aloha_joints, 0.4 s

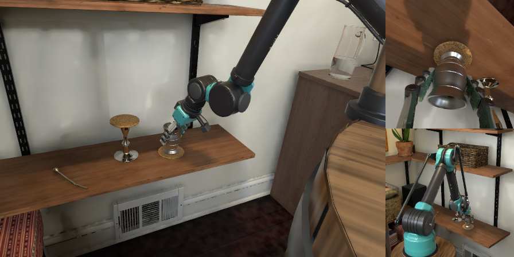R joints -80 53 158 0 60 1, 344 684 67, 9 49 -87, -98 19 0, 65. Camera -383 179 549, 77 45 -45, 53 -85 7
[-1.390, 0.929, 2.750, -0.005, 1.047, 0.010, 0.56]

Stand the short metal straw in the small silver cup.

[-1.390, 0.930, 2.749, -0.005, 1.049, 0.010, 0.79]
